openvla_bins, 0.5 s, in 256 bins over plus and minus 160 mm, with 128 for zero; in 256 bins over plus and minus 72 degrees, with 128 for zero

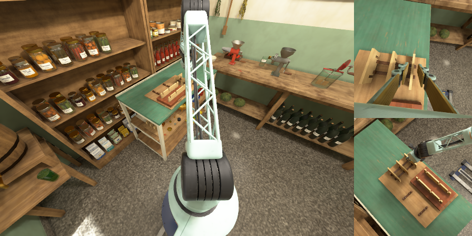R 162 -451 1291, 27 32 91, 80 44 -40, 34. Camera 768, 0 -67 -74

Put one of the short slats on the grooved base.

129 148 151 128 128 128 50
